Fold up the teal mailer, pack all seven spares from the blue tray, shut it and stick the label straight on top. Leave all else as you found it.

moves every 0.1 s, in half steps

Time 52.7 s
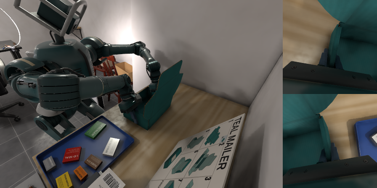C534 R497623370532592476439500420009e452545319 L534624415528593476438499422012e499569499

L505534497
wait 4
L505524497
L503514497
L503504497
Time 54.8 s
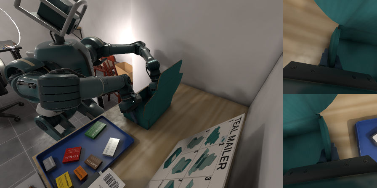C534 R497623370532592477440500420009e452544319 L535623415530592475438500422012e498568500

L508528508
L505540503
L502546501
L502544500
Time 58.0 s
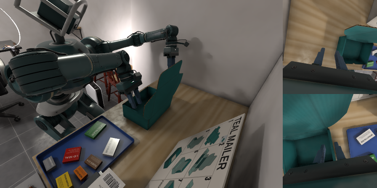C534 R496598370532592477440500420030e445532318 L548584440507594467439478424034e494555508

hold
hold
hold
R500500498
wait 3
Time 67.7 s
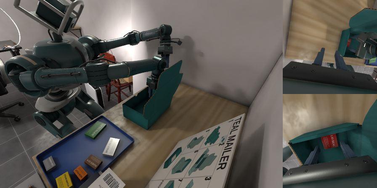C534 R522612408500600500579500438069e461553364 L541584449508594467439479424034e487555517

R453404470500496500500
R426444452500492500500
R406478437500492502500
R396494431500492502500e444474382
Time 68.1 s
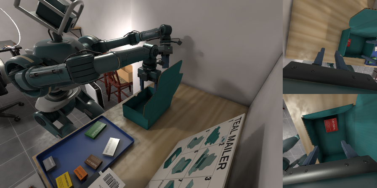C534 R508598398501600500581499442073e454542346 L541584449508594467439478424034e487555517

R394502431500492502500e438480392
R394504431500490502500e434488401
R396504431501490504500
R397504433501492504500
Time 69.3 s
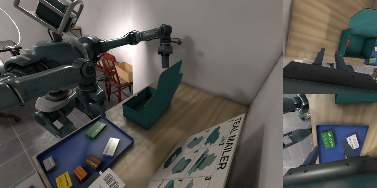C534 R450604360501600500590499456073e404547299 L540584449508594467439479424034e487555517

R488570493499498502500
R498538499
R500510500
hold
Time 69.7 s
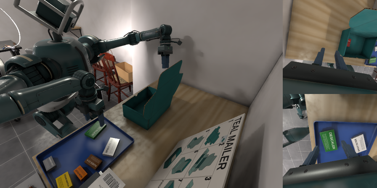C534 R448613359500600500590500457073e403551299 L540584449508594468439479424034e487555517

hold
R498522500
R496544501
R496554501
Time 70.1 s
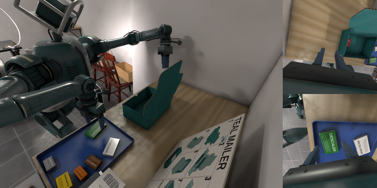C534 R448619359500600500590500457073e404553298 L540584449508594468439479424034e487555517

R498548500
R500538500
R500526500500502500474
R498514500
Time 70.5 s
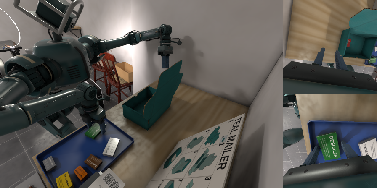C534 R448626359500600500590500456067e405557298 L541584449508594468439479424034e487555517

R497506503
hold
hold
hold
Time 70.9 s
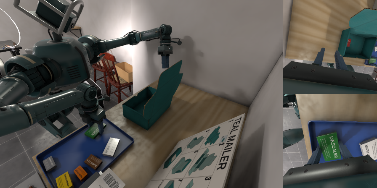C534 R447626359500600500590500456054e405557298 L541584449508594468439479424034e487555517

R500468500e494482500
R500432500500500500490e488466501
R504398501e486458501
R514386505e498452507
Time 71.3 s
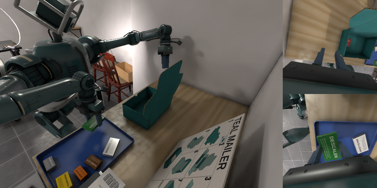C534 R448611359500600500590500456054e403552298 L540584449508594468439479424034e487555517

R546398519500504500500
R579428536500508500500
R605462548500512500500
R614486554500512500500
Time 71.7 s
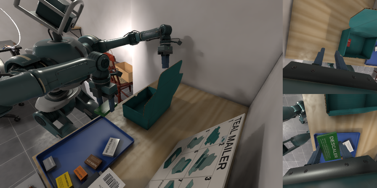C534 R465598367499600500587500450054e417542306 L541584449508594468439479424034e487555517

R619498555500512500500e599482568
R621500554500512498500e593488574
R623502554500514498500e588498579
R618508553501514498500e580504583
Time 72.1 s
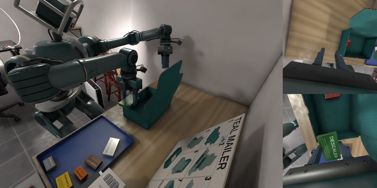C534 R490598379499600500582501443054e437540321 L540584449508594468439479424034e487555517

R604536546501510498500
R583570537499508496500
R550606520
R520618507
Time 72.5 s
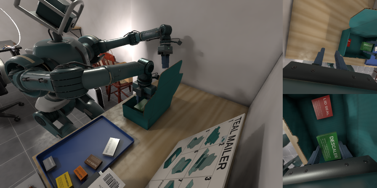C534 R504614385499600500579500439054e450547334 L541584449508594468439479424034e487555517

R504594499
R500558498
R500530498
R500520500
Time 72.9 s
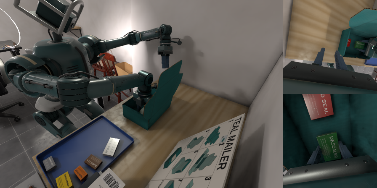C534 R505625385500600500579500439054e451554334 L541584449508594468439479424034e487555517

hold
R500504500
hold
hold
R500500500500500500514
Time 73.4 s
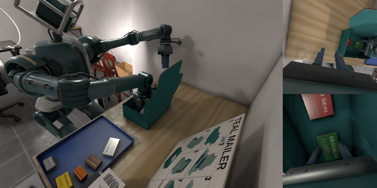C534 R505626385500600500579500439055e451555334 L541584449508594468439479424034e487555517

R500500500500500500509
hold
hold
R500472500
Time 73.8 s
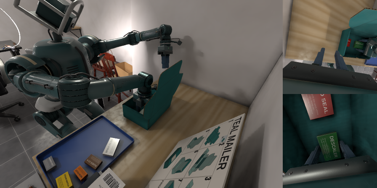C534 R505626385500600500579500439063e451555334 L541584449508594468439479424034e487555517

R500424500
R495388495
R488380484500496500505
R472404462500490502500
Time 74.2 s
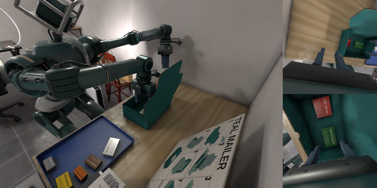C534 R503604383501600500580499440068e448546333 L541584449508594467439479424034e487555517

R450440432500482502500e446468439
R435474411500476502497
R431494406500474500500
R433502405500476500500
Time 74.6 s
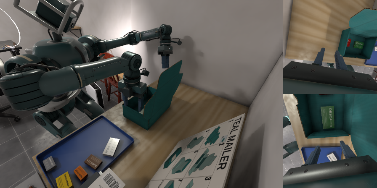C534 R491598367501600500588500453065e434542318 L540584449508594467439479424034e487555517

R433504405499476502500
R434504409499476502500
R437504413500476500500
R440514418500478500500e415516457
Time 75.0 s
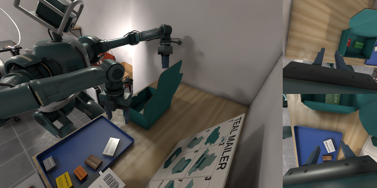C534 R476599346501600500596499471065e416547304 L541584449508594467439478424034e487555517

R447530427500480502500e423522465
R462550448499486502500
R481572472
R494564491
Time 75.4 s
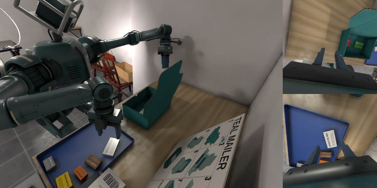C534 R469611337500600500598500479065e404552299 L540584449508594467439479424034e487555517

R498534500500500500500
R500508500
hold
hold
R502522500
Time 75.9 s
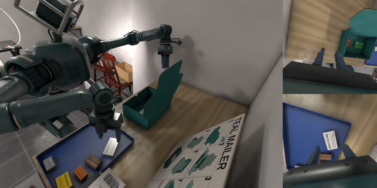C534 R469613337500600500598500479065e404554298 L541584449508594468439479424034e487555517

R504546501
R502556501
R502550500
R500538500
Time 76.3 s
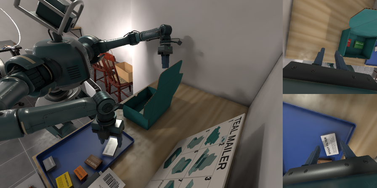C534 R470623337500600500598500479065e406557298 L541584449508594468439479424034e487555517

R500526500500500500472
R500514500
R502506500
hold
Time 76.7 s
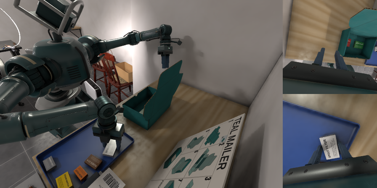C534 R470627337500600500598500479047e406559298 L540584449508594468439479424034e487555517

hold
hold
R500472500e498486500
R500438502e494472501
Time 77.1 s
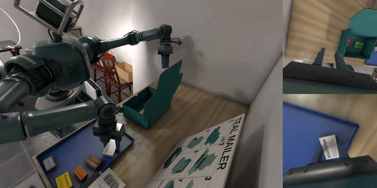C534 R470625337500600500598500479044e406558298 L541584449508594468439479424034e487555517

R503404503500502500490
R506390509
R522398532500508500500
R542422560500516500500
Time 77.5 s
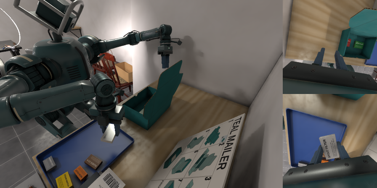C534 R472604340501600500597500476044e408550300 L540584449508594468439479424034e487555517

R560456582500522500500e585462545
R569482596500526500500e595466557
R570498600500526500500e597474567
R571500602500526500500
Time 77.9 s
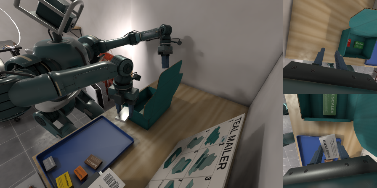C534 R486598358500600500591500460044e427543311 L541584449508594468439479424034e487555517

R571500602501526498500
R572504598501526498500
R565528589500524498500
R554558575500520498500
